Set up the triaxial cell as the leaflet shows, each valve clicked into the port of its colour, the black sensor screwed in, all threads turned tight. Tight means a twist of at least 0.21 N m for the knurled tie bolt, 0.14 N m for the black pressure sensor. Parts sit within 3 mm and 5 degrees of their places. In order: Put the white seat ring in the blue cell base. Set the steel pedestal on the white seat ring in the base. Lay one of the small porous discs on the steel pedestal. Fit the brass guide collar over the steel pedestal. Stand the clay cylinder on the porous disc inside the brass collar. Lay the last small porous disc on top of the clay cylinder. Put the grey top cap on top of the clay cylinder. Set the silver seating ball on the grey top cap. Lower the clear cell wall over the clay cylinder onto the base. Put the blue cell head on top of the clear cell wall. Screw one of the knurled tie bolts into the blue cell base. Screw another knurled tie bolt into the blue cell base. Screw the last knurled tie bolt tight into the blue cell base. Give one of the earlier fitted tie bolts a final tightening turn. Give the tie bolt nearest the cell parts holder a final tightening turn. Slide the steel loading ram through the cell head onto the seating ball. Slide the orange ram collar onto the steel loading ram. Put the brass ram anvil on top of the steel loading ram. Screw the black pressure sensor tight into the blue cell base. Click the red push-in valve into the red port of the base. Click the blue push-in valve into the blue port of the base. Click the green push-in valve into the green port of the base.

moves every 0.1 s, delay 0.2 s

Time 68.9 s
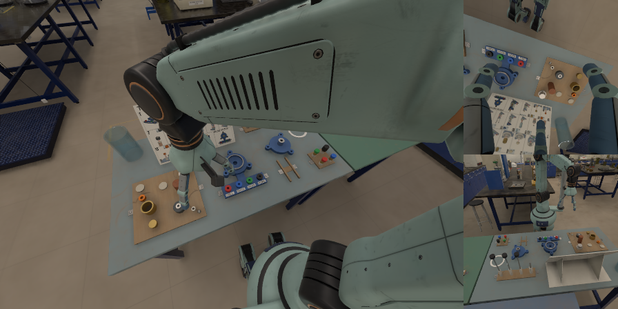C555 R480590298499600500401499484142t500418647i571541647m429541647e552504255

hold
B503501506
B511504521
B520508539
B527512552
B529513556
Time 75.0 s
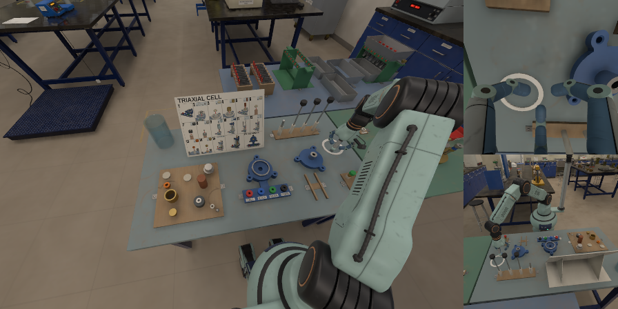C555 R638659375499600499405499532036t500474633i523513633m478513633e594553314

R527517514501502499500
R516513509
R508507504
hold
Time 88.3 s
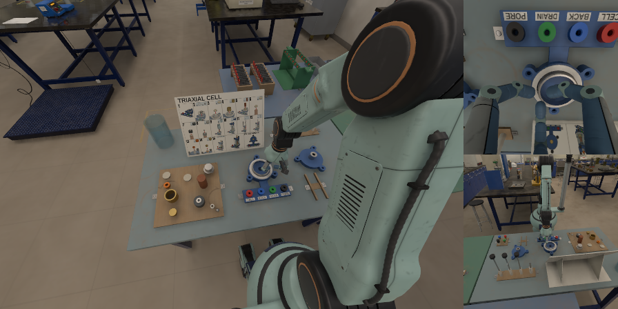C555 R546653343500600502406499535021t500482633i516509633m484509633e549518293

Rt500478513i519511513m481511513
Rt500456516i539523516m461523516
Rt500451509i547527509m453527509
Rt500461500i536521500m464521500
Rt500478496
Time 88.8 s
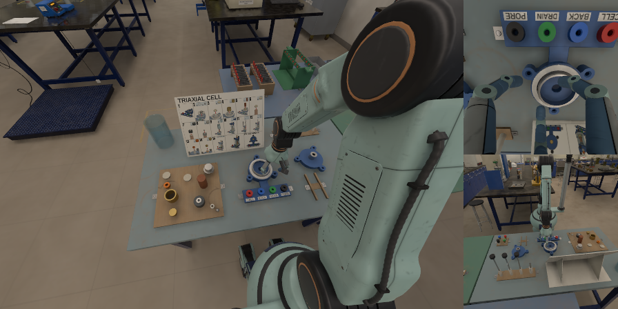C555 R546653343500600502406499535104t500440650i552530650m448530650e549518293

Rt500490498
Rt500497499
hold
Rt500504500i497498500m503498500
R494496501t500513500i490494500m510494500
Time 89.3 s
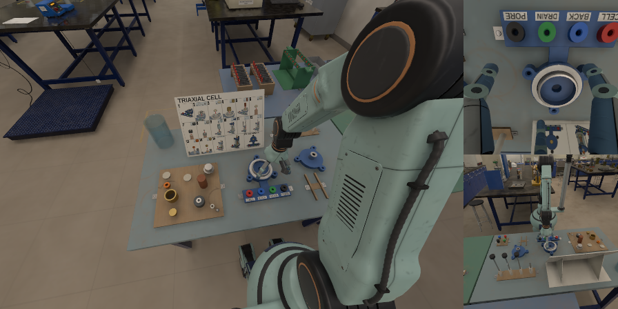C555 R546653343500600502406499535142t500418647i570541647m430541647e549518293

R486492501499500501500i490494500m510494500
R472492501t500510499i491495499m509495499
R458493502t500506499i491495499m509495499
R450495503t500505500i491495500m509494500
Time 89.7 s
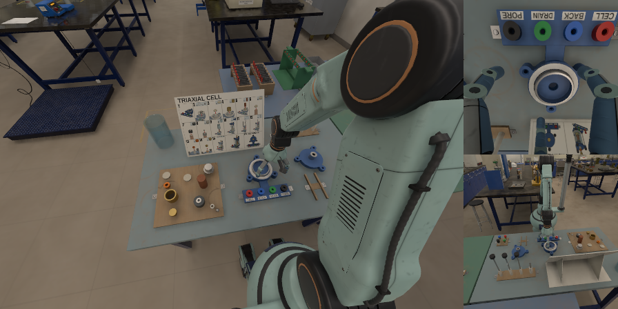C555 R541650343499600501406499535123t500431647i560535647m440535647e546518291

R447496503t500505500i490494500m510494500
R446497503t500506500i489494500m511494500
R447498502t500508500i490494500m510494500
R447498503t500509500i490494500m510494500
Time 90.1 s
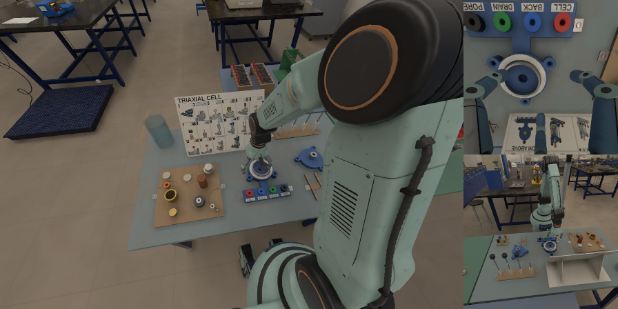C555 R519648344500600501406499535101t500438646i549528647m451528647e537519292

R446498503t500509500i490494500m510494500
R446499503t500508500i490494500m510494500
R447500503t500508500i491495500m505497500
R450504503t500512500i496497500m504498500
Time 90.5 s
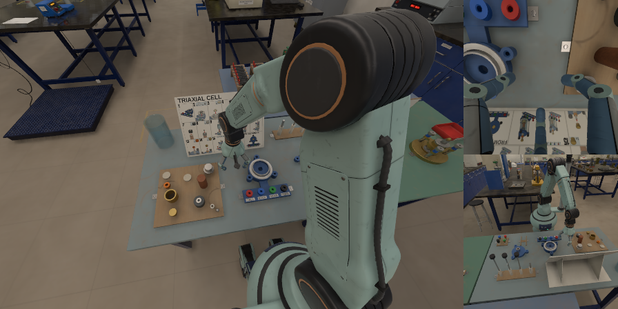C555 R495647345499600501406499535075t500449646i537521647m463521647e527523294

R453509502500500502500t500512500i497498500m504498500
R466514502t500501500i498499500m502499500
R482516501t500502499i493496498m508496498
R494511500t500501500i499500500m501499500
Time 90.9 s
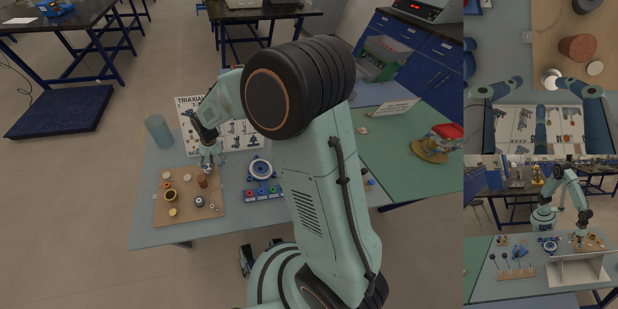C555 R474650346498600500406498535057t500462646i530517647m469518647e517530297

Rt500506500i496498499m505497499
Rt500509499i492496498m508495498
Rt500500501i502501500m498501500
Rt500500501i505503501m495503501
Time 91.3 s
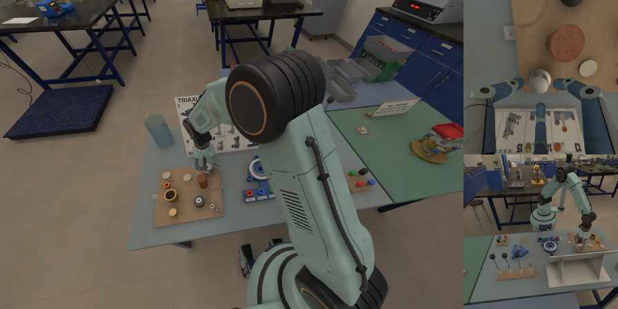C555 R471654346498600500406498535048t500464646i526515646m474515646e515532298

R501505500
R503511499500500499500
R503514499
R501513499
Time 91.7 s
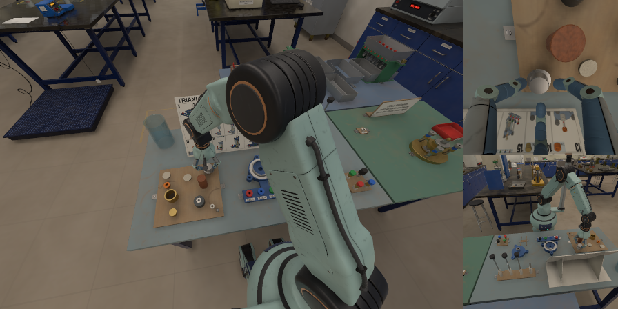C555 R472655346498600501406498535051t500466647i529517646m471517646e515533299

R500508500
R500503500
hold
hold
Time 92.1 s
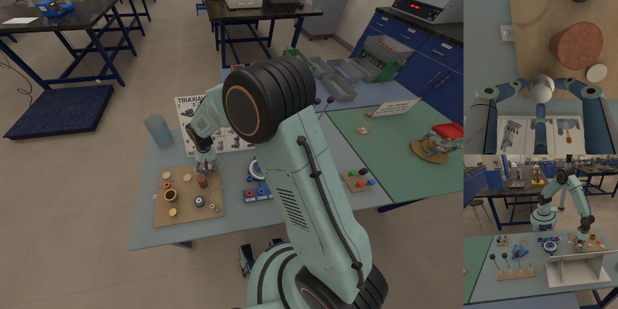C555 R472660346499600500406499535052t500466647i529517646m471517646e514535300

Rt500506499i496498500m504498500
hold
Rt500505500i496498500m504498500
Rt500504500i496498500m504498500
Rt500504500i496498500m504498500
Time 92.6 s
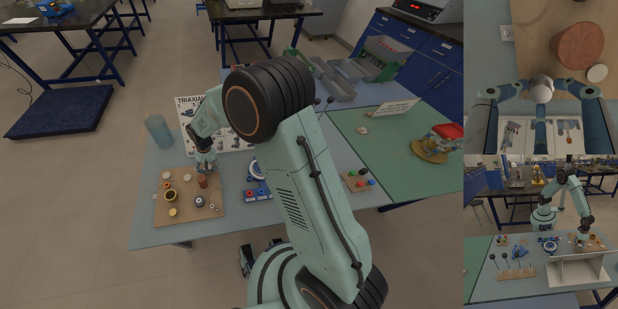C555 R472660346499600500406499535044t500471646i526515646m474515646e514535300

Rt500505500i496498500m504498500
Rt500499500i496498500m504498500
Rt500499500i501500500m504498500
Rt500505498i495496498m505497498
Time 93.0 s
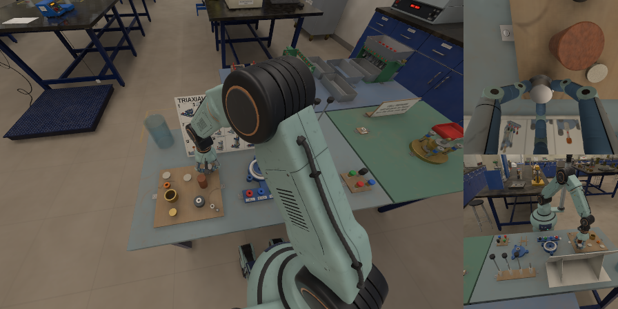C555 R472660346499600500406499535036t500475647i522514647m478513647e514535300

Rt500512496i487492494m512493494
Rt500513495i485491493m514492493
hold
Rt500511496i486492494
hold
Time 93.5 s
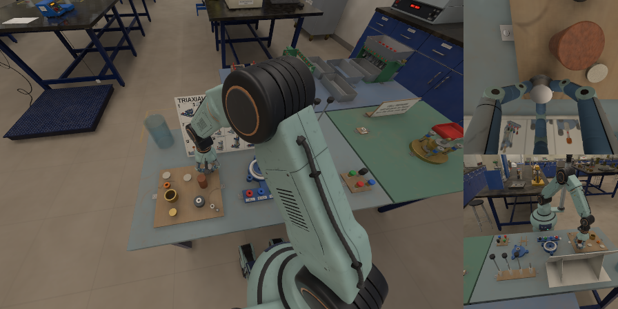C555 R472660346499600500406499535033t500476646i522513646m480512646e514535300

hold
R500493500
R502485500
R510482500t500512495i485492493m514491493
R522482500t500513495i483491492m516490492
R536484500t500515494i481489491m518489491
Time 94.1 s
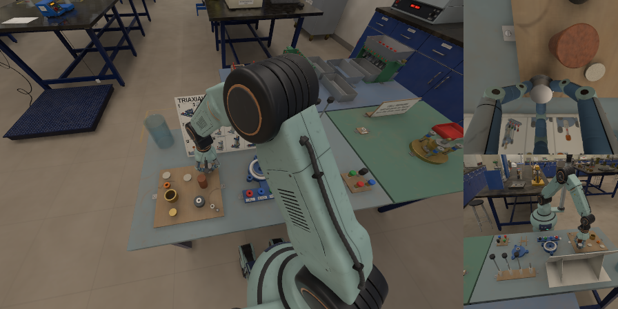C555 R473656346499600501406498535033t500476646i522513646m480512646e516532298

R546486500t500516493i480489490m519489490
R552487500
R553488500
R554489500
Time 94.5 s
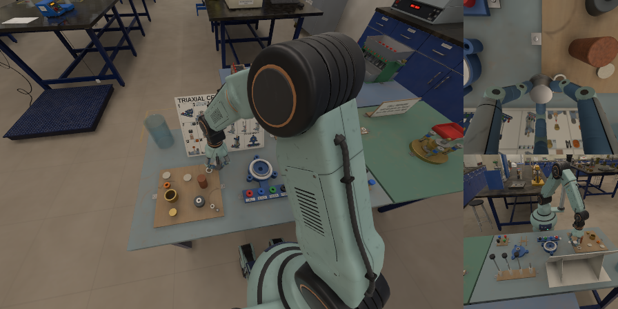C555 R490650346498600501406498535032t500477646i521513646m480512646e527524295

R553490500
R554490500
R553492500
R550497500
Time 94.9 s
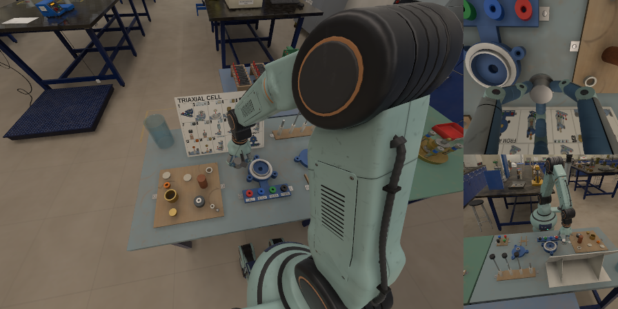C555 R513645346498600501406498535032t500477646i521513646m480512646e538518291

R545503501
R530512500
R515517500
R504515500
